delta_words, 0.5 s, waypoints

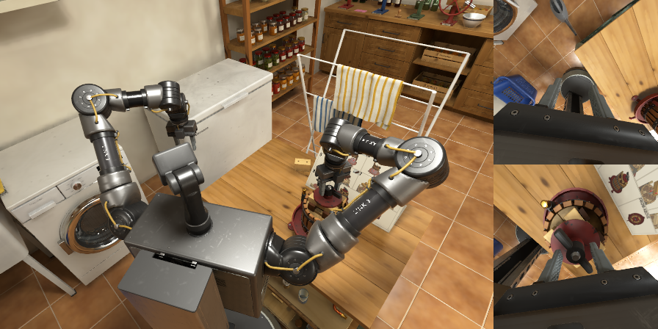R 253 778 688, 0 100 0, 94 0 34, 52. L -297 723 907, 0 100 0, 100 0 -5, 52. Base. Camera 1825, -4 68 73, 100 6 0

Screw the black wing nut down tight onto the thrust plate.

R left 31 up 68 away 56 tipaway 0 L left 1
